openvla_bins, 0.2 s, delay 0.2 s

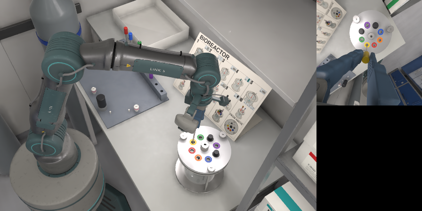R 125 58 1072, -2 62 79, -42 71 -56, 17. Base. Camera 1223, 0 -60 -80

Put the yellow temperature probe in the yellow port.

128 142 147 128 128 128 24 128 128 128
